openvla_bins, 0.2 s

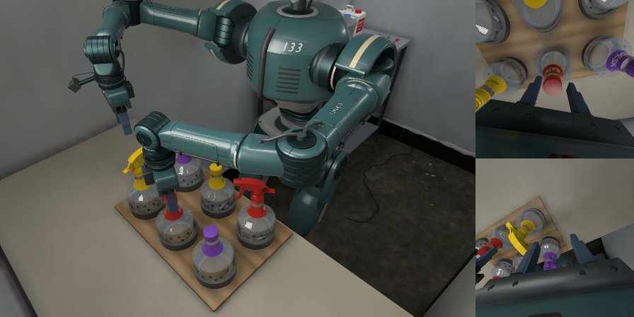R -313 -95 876, 1 76 65, -51 -56 65, 59. L -166 100 784, 2 76 65, 35 61 -71, 50. Base. Camera 748, -1 -76 -65

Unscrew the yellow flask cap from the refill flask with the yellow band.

128 128 128 128 128 128 138 128 107 112 129 149 148 139 128 128 128
